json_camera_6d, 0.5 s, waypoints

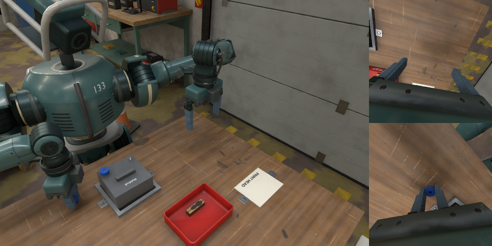R -298 204 672, 0 80 59, -8 -59 80, 23. L 59 -16 790, 1 80 59, 73 -41 55, 110. Base. Camera 586, 0 -81 -59
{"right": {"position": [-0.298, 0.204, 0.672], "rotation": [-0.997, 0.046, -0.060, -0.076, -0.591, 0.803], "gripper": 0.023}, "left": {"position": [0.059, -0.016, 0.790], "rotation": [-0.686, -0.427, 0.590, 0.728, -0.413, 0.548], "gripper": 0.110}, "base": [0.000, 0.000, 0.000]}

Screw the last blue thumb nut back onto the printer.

{"right": {"position": [-0.278, 0.111, 0.630], "rotation": [-0.997, 0.050, -0.063, -0.080, -0.590, 0.804], "gripper": 0.014}, "left": {"position": [0.060, -0.016, 0.791], "rotation": [-0.686, -0.431, 0.586, 0.727, -0.410, 0.551], "gripper": 0.110}, "base": [0.001, 0.000, 0.000]}
